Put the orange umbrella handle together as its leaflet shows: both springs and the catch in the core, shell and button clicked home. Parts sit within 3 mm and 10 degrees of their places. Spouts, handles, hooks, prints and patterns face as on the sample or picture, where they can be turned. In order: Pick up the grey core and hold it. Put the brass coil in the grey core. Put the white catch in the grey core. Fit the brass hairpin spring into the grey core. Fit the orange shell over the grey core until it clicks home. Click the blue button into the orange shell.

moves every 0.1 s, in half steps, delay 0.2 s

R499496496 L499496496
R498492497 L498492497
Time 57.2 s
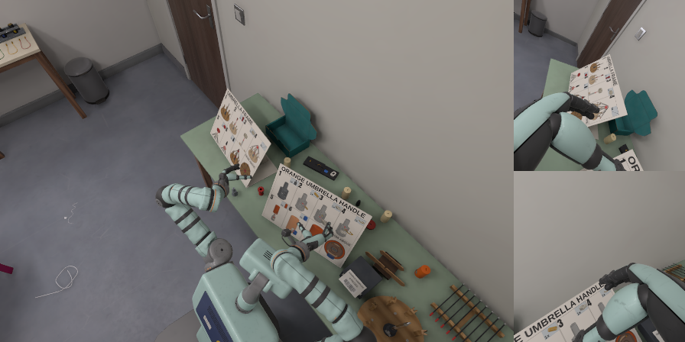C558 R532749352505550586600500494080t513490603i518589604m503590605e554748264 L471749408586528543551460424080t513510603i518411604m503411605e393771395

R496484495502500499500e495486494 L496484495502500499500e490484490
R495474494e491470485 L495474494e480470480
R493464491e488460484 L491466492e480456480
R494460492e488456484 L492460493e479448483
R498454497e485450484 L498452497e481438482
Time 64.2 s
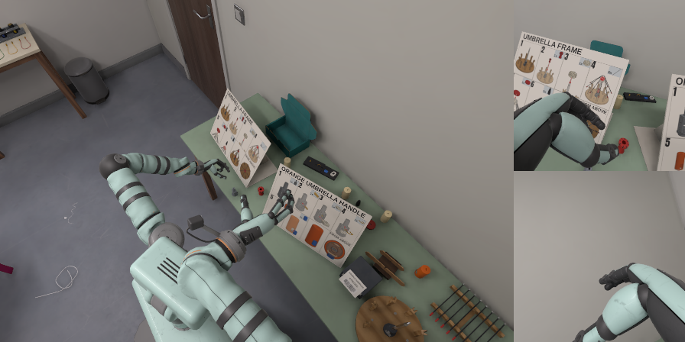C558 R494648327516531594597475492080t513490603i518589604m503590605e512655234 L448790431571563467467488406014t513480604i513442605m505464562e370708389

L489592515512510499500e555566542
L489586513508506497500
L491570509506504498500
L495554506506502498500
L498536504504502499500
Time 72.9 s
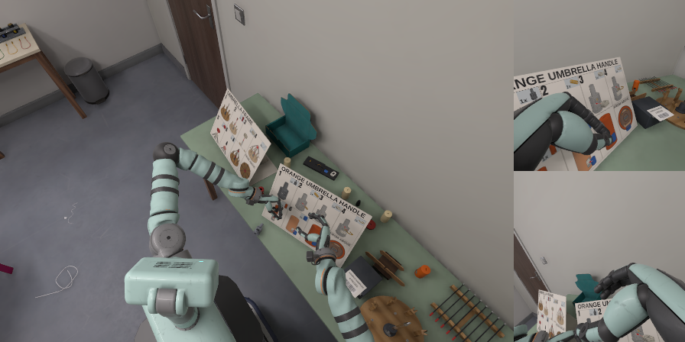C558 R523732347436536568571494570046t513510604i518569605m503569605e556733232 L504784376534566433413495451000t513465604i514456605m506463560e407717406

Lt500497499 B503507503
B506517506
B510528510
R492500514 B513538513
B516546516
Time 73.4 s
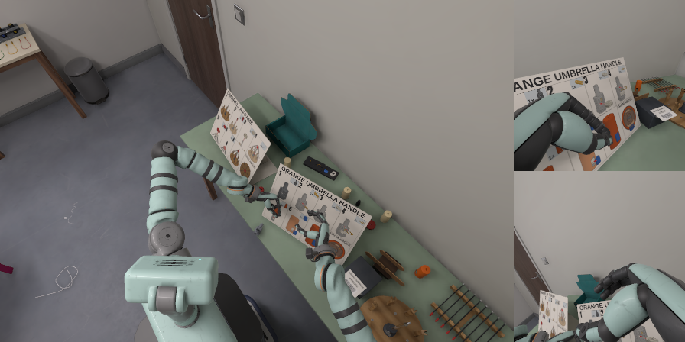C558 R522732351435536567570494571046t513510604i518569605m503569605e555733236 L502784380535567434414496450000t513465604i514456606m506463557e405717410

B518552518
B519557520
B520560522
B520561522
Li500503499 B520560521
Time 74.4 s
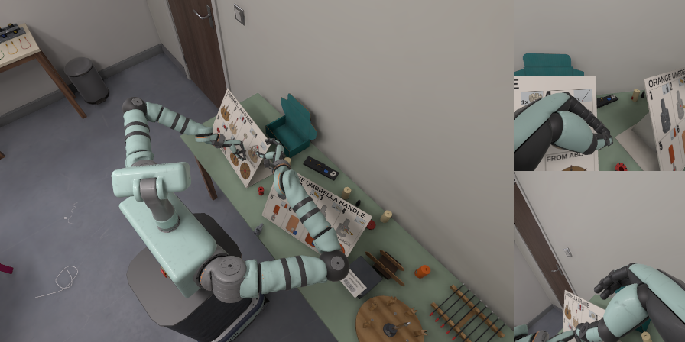C558 R490732426426537556559495581046t513510604i518569605m503569605e541733312 L466785451544566439422495438000t513465604i514456606m506463557e367717462

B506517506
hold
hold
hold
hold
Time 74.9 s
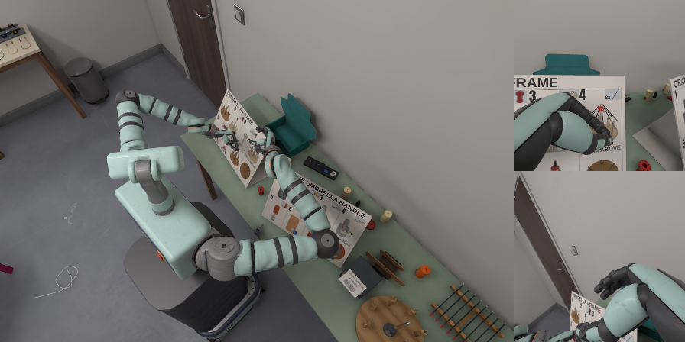C558 R483732437425537555557494582046t513510604i518569605m503569605e536733328 L459784462546566440423495436000t513465604i514456606m506463557e358717474

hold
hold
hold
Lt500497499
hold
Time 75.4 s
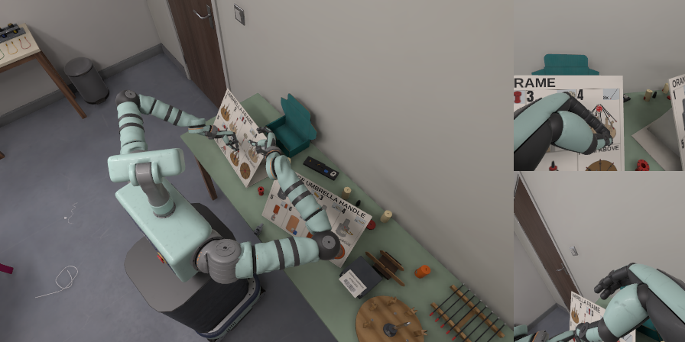C558 R484732437425536555557494582046t513510604i518569605m503569605e536733329 L459784461546566441423495436000t513465604i514456606m506463557e358717473

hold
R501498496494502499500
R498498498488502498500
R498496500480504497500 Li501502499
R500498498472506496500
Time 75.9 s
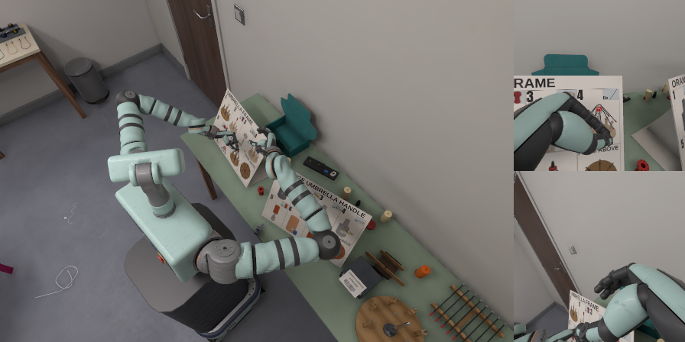C558 R484732436425538554558497582046t513510604i518569605m503569605e536732329 L459784461546566441423495436000t512465604i514456606m506463557e358717473

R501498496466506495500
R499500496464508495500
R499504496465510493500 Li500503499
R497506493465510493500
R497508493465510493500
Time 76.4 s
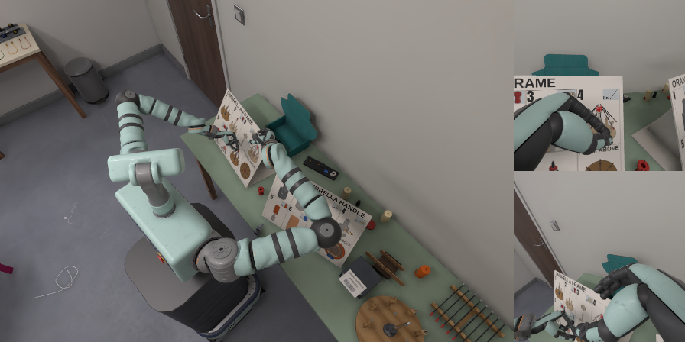C558 R484733436430556545563517576046t513510604i518569605m503569605e535719333 L459784461546566441423495436000t512465604i515455605m506463557e358717473

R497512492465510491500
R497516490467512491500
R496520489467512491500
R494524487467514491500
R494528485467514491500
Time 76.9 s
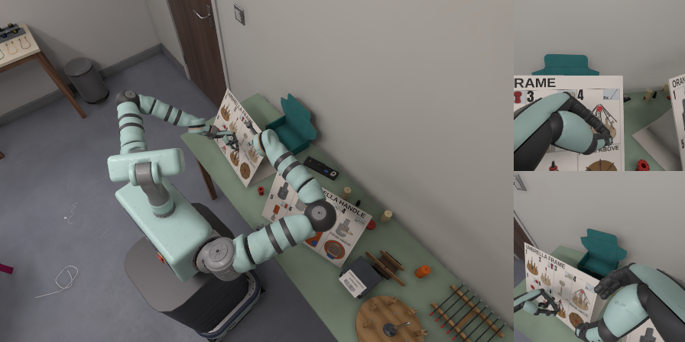C558 R484738434439573530572535560046t513510604i518569605m503569605e531706341 L459784461546566441423495436000t512465604i514455605m506463557e358717473

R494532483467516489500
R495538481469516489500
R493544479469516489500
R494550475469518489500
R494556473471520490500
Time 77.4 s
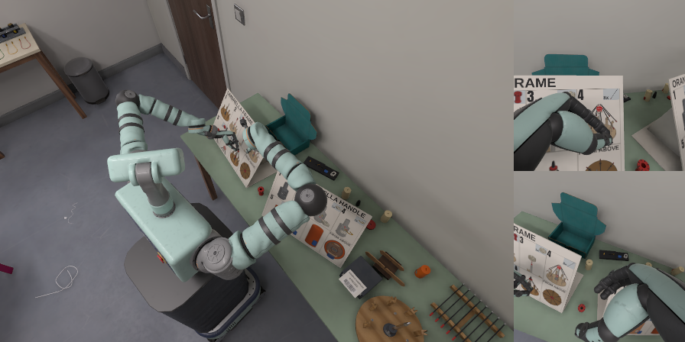C558 R482749430449585514582544536046t513510604i518569605m503569605e524699350 L459784461546566441423495436000t512465604i514455605m506463557e358717473

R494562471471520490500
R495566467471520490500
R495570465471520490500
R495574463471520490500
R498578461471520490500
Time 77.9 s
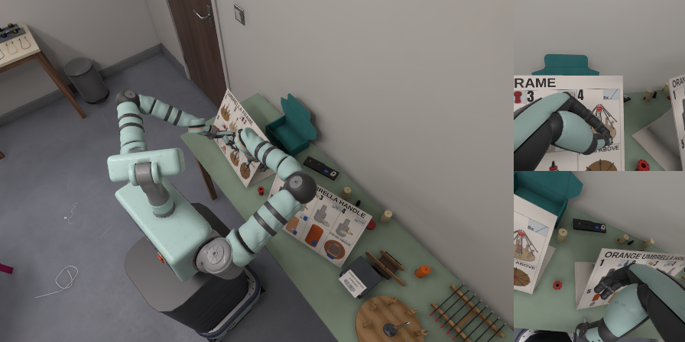C558 R481767422459591497591542506046t513510604i518569605m503569605e518699359 L459784461546566441423495436000t512465604i514455605m506463557e358717473

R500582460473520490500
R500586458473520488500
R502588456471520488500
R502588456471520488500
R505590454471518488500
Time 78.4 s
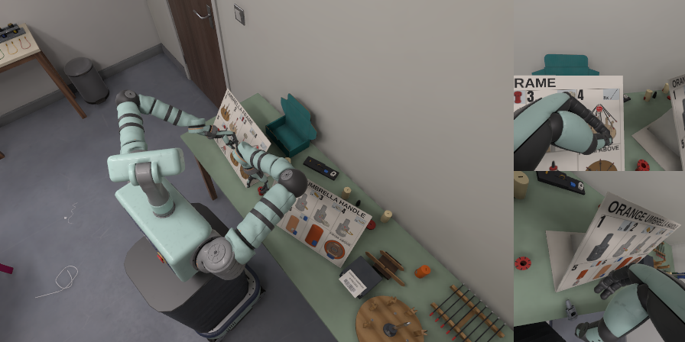C558 R481791411466592480593530478046t513510604i518569605m503569605e514709369 L459784461546566441423495436000t512465604i514455605m506463557e358717473

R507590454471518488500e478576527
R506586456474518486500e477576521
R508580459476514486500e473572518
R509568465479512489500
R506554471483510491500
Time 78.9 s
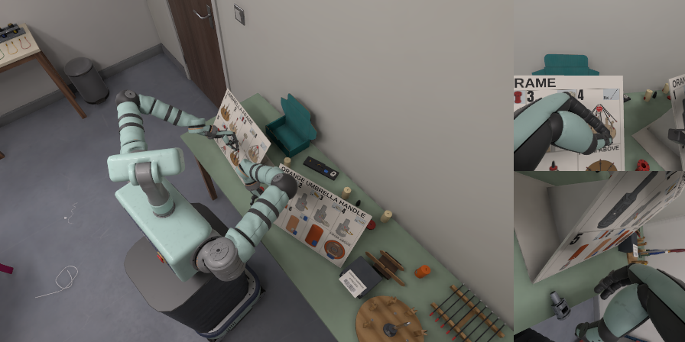C558 R483816398471587460589509456046t513510604i518569605m503569605e508728377 L459784461546566441423495436000t512465604i514455605m506463557e358717473

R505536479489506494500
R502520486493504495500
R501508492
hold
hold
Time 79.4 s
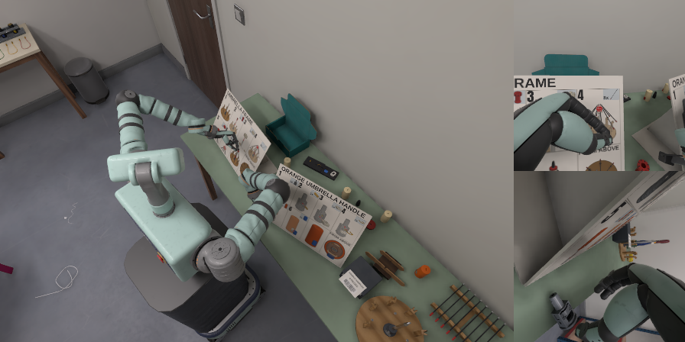C558 R484827392474583451586497449046t513510604i518569605m503569605e502740379 L459784461546566441423495436000t512465604i514455605m506463557e358717473

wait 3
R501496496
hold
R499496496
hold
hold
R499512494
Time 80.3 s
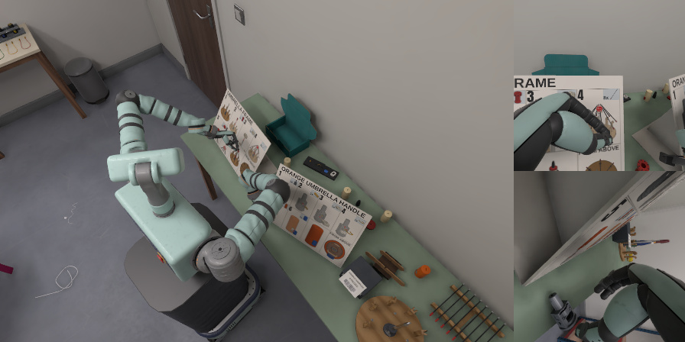C558 R484827392474583451586497450046t513510604i518569605m503569605e502740379 L459784461546566441423495436000t512465604i514455605m506463557e358717473

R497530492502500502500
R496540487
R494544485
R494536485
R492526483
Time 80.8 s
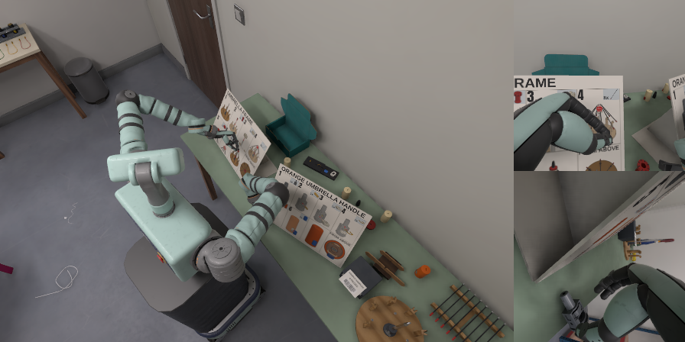C558 R484835390473583451586498449046t513510604i518569605m503569605e502745379 L459784461546566441423495436000t512465604i514455605m506463557e358717473

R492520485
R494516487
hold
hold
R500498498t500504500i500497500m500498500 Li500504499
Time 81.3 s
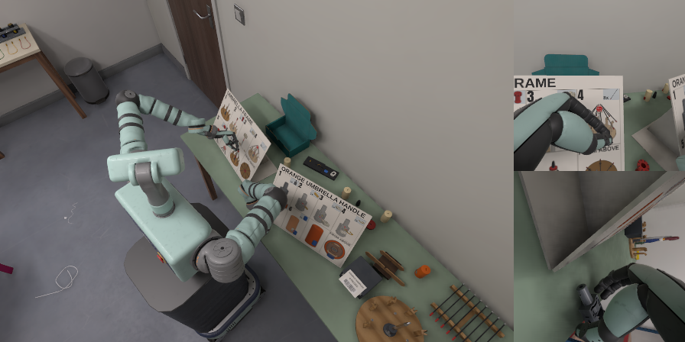C558 R482842387473583451586498449046t513510604i518569605m503569605e500751378 L459784461546566441423495436000t512465604i514455605m506463557e358717473

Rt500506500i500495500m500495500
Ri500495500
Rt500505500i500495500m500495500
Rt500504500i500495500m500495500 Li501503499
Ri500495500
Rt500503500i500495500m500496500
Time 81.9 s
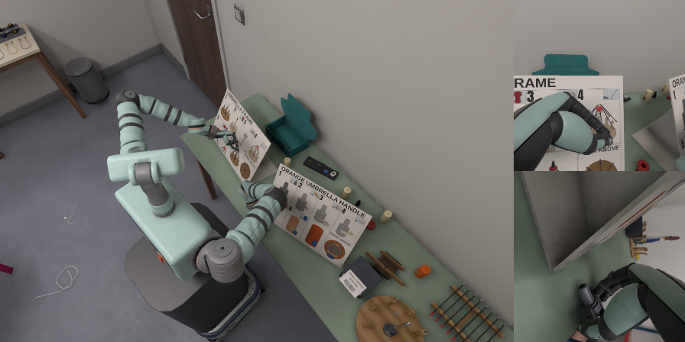C558 R482842387473583451586498449036t513515604i518564605m504564605e500751377 L459784461546566441423495436000t512465604i514456606m506463557e358717473

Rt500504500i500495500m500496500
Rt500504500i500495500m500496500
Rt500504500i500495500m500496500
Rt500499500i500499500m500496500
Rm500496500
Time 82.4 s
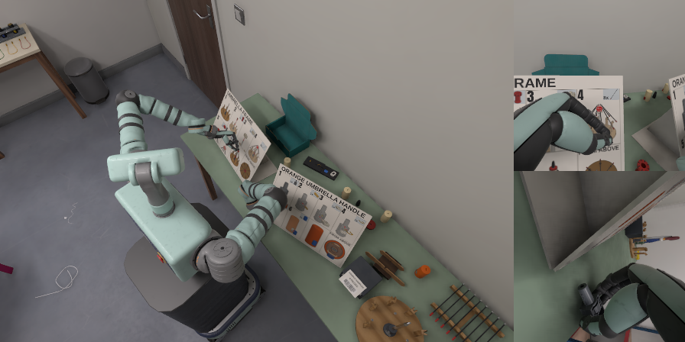C558 R482842387473583451586498449024t513520604i518557605m504558605e500751377 L459784461546566441423495436000t512465604i514456606m506463557e358717473

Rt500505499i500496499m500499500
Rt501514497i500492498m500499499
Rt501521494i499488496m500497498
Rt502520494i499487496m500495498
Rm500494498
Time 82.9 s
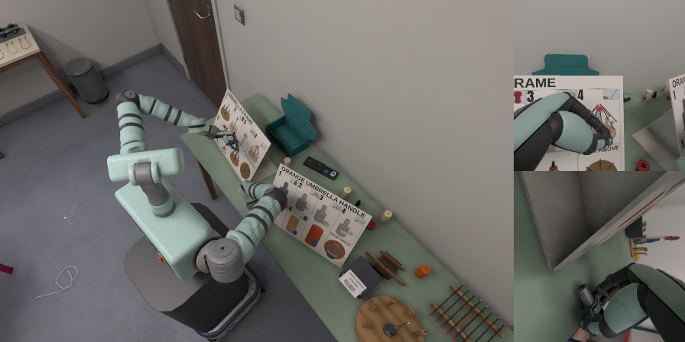C558 R482842387473583451586498449022t513520604i518555605m504556605e500751377 L459784461546566441423495436000t512465604i514456606m506463557e358717473

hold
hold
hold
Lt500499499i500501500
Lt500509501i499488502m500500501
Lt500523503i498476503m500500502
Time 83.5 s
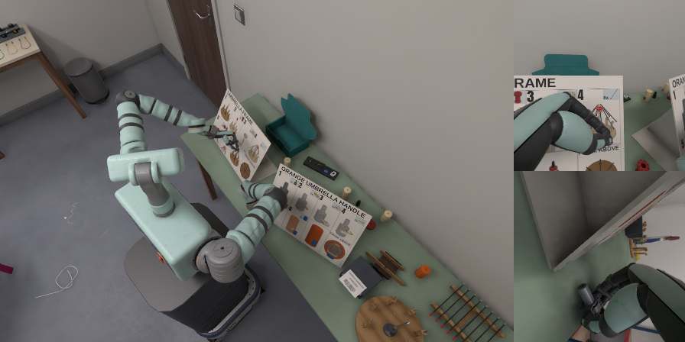C558 R482842387473583451586498449020t513522604i517555605m503556605e500751377 L459784461546566441423495436000t512465604i514456606m506463557e358717473

Lt500539501i499464500m500500504
Lt501535499i500466497m500500504
Lt500526496
Lt500514496i500487496
Lt500507498i500494498
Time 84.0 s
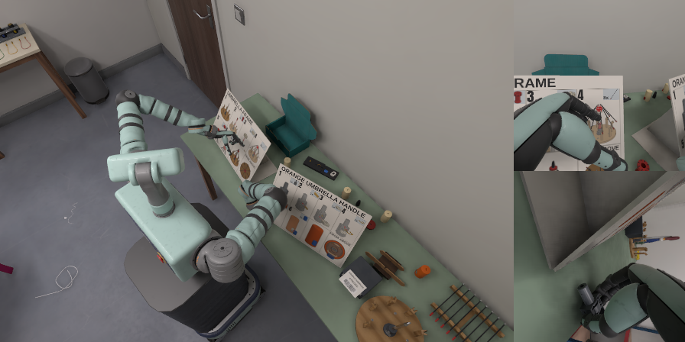C558 R482842387473583451586498449020t513522604i517555605m503556605e500751377 L459784461546566441423495436047t513501606i513419606m506464561e358717473

hold
hold
R500488498 L486492502500494502500t500492501i499505501
R500474498 L467488507499488504500t500488498i499510497
R501454496502500502500 L441482514499480508500t500485491i500512493
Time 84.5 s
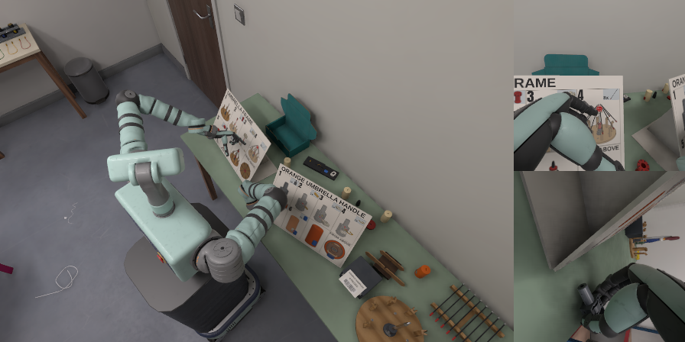C558 R482842387473583451586498450020t513522604i517555605m503556605e500751377 L459784461546566441424495435060t513511603i513412604m506463562e358717473

R505440495503498505500 L422474523501474510500t500487487i500510489
R520444491513496510500 L411472529498470514500t500490489i500509488
R535454485524494518500 L406472533498468516500t501489493i501510492
R541462484527492520500e578462435 L408472533495470518500t501490497i501510496
R539470485527492520500 L410472535495472519500t501490499i501509499
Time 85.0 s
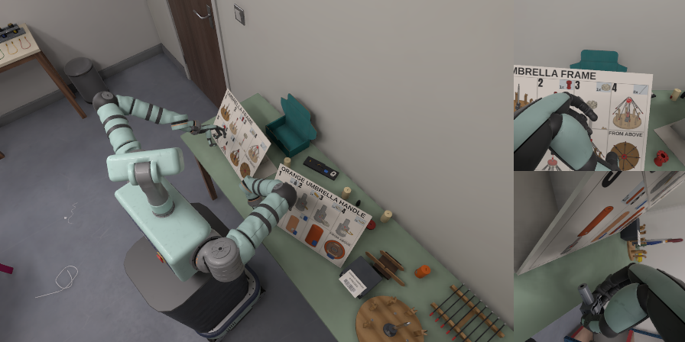C558 R485829386469585457587507452020t513522604i517555605m503556605e508741375 L439779469552570452442488420031t513491592i513430594m506463562e342710464

R535474485529494522500 L409472539493472521500t501489500i501511500
R530476486529496520500 L409472543493472521500t501492500i501505500e448500442
R526478486529496520500 L408472545493474523500i501505500e459504449
R524482485529496520500 L412472548492476525500e473500462
R522484485532498519500 L418474549494478525500t499506499i500504499e484496473
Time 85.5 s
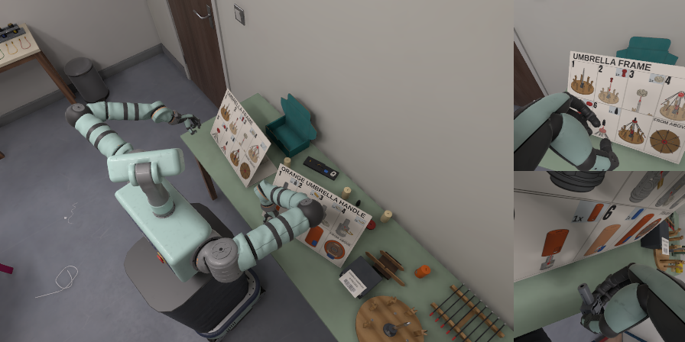C558 R494822384454587480586537464020t513522604i517555605m503556605e527732355 L414772481551577462470475408010t515476591i514444592m506463562e323707446

R522484485532498519500 L424476547494482525500t499504500i500502500e490496484
R520486485532498519500 L437478541495484521500t500498500
R518488486532500519500 L450482535495488518500t500498500i500501500
R516488486532502517500 L464486525498492514500t500499500
R514490486532504517500 L478490513499494508500
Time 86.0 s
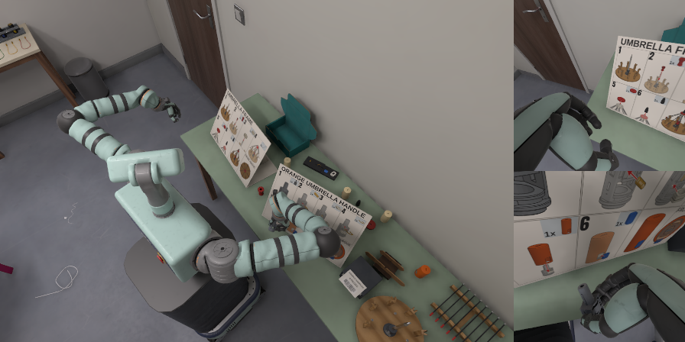C558 R500818381439579504577560481020t513522604i517555605m503556605e536730330 L393767494540585465493465407009t514477591i515447592m506463562e319706439

R512492486534504517500 L489494504499498504500t500498499i500503499m500500499
R510492485534504515500 Lt500498500i500500501m499500500
R510492485534504513500 Li500501500
R508492487534506513500 Li500499500m500500501
R508494487534508513500 Lt500499500i500499500
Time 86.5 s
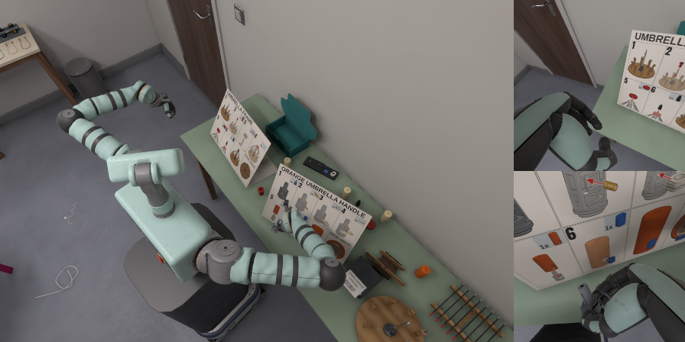C558 R503815379429564529567575500020t513522604i517555605m503556605e537732307 L389766497537586465498463407007t514475590i515448592m505464562e319705439

R508494487535508511500
R506494487535510509500 L500496498
R504494488535512509500
R504494488535512507500
R504496488536512505500
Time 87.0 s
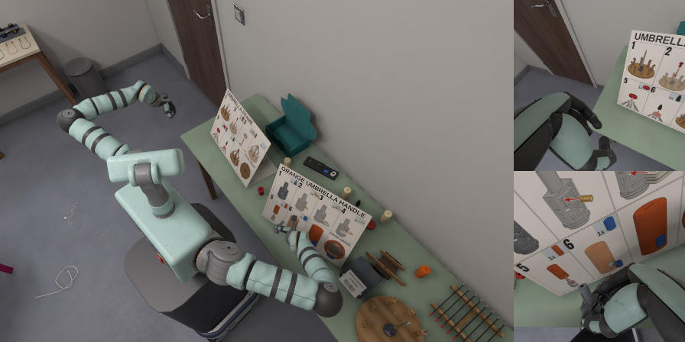C558 R505814376426543552559578521020t513522604i517555605m503556605e533734290 L389765497536586465498463407006t514474590i515447592m506464562e319705440

R501496490534514505500t501518495i500486495
R499494490534514505500
R499494490534516503500
R499494490534516503500
R500494488532518501500
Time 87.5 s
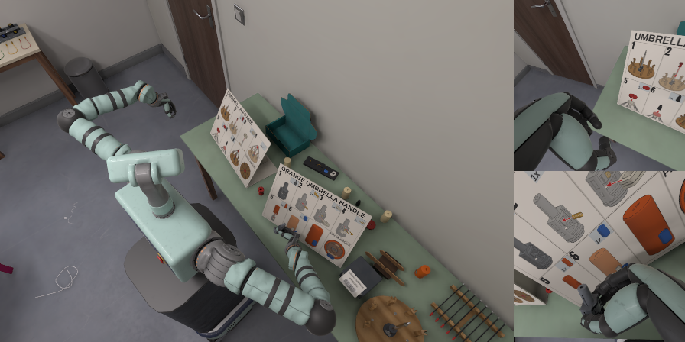C558 R506812375432519571559571538020t512522604i518554605m503556605e528740280 L389765497536586465498463407006t514474590i515447592m506464562e319705440

R499492490533520499500
R499494490533522499500
R499494490531522496500
R497492492529522496500
R497490493529522496500
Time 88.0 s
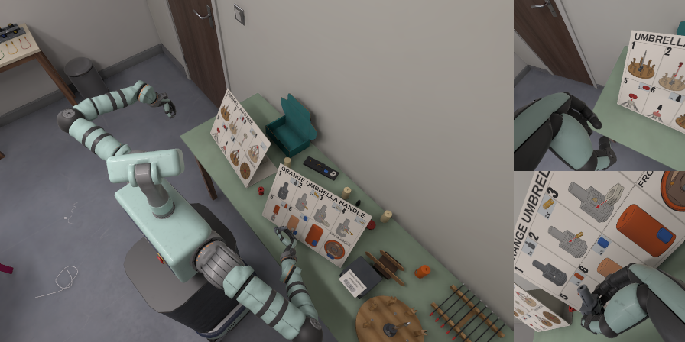C558 R506810372447495584568557546020t512522604i518554605m503556605e519752270 L389765497536586465498463407006t514474590i515447592m506464562e319705440

R497490493529524494500
R497490492527526492500
R497490492525526492500
R499488494524526491500t503519494i499487496
R499486496522526489500
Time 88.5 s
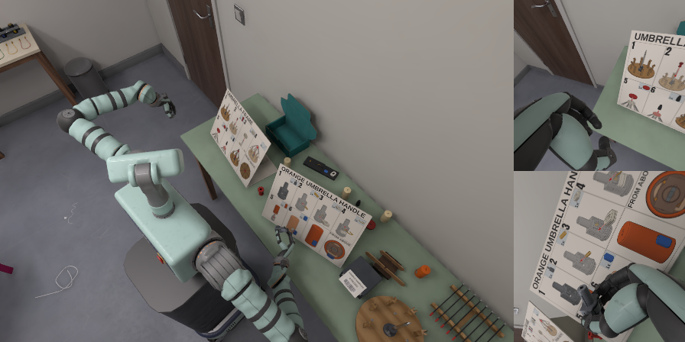C558 R507807371466474590581541542020t512521604i518554605m503556605e509764266 L389765497536586465498463407006t514474590i515447592m506464562e319705440

R499486494522528489500
R499486494520528487500
R499484494518528487500
R501482496518530486500
R501480496516530486500
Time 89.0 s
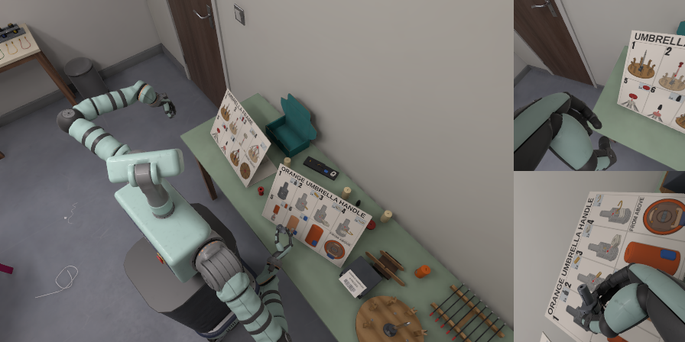C558 R507803369485459590594523526020t512522604i518554605m503556605e498777266 L389765497536586465498463407006t514474590i515447592m506464562e319705440

R501478494514530486500
R503480496512528486500
R503482496508522487500
R503484496506518489500
R502488498505514493500
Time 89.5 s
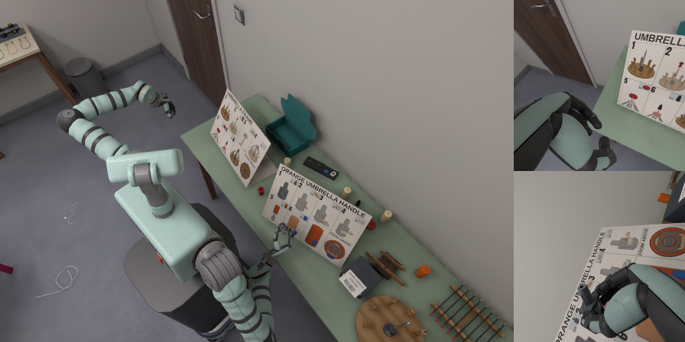C558 R508798368503448585600508501020t513522604i518554605m503556605e486787268 L389765497537586465498463407006t514474590i515447592m506464562e319705440

R500492498505508497500
hold
hold
R502498498500500500500
hold
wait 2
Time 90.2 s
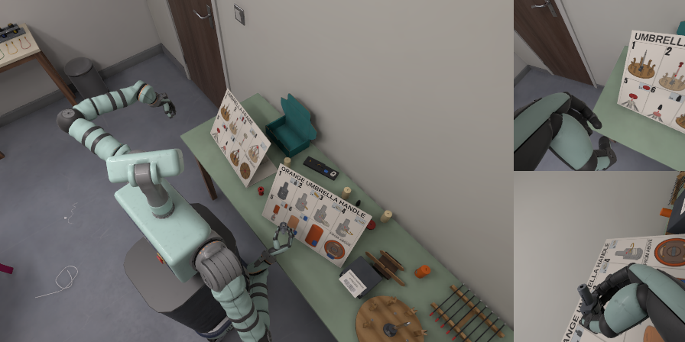C558 R509796368508445583600503493020t513522604i518554605m503556605e482790270 L389765497537586465498463407006t514474590i515447592m506464562e319705440

R500496500
hold
R500498500 B500500499
R500498502 B500500498
R500498502500498500500 B500500497
R500498502 B500500496
R499498504 B500500495
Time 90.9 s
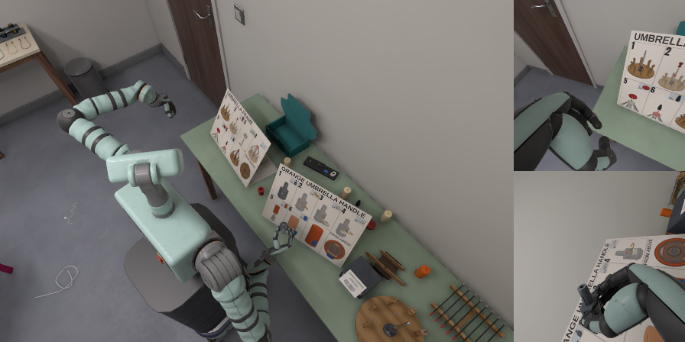C558 R509796368508445583600503492020t513522604i518554605m503556605e482790271 L389765497536586465498463407006t514474590i515447592m506464562e319705440

R499498506500498500500 B500500495
R499498506 B501500495
R499498506500498500500 B501500494
R499498508500496500500 B500500493
R499498508500496500500 B500501492
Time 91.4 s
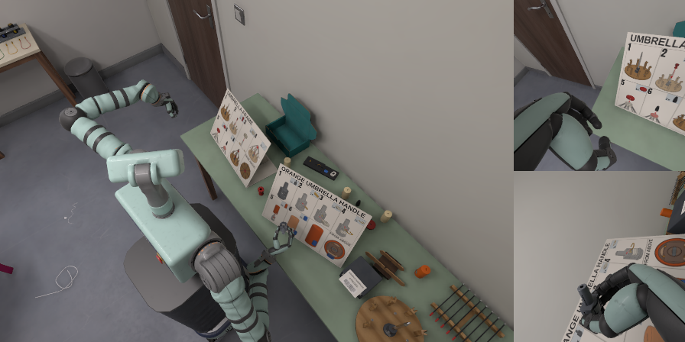C558 R509796368508445583600503492020t513522604i518554605m503556605e481791270 L392765497536586465496463407006t514474590i515447592m506464562e321705442

R497498508500496500500 B500501491
R497496510t504518495 B500500491
R497496510500496500500e513500507 B500500490
R499498510500496500500 B501500490
R499498512500496500500 B501500489
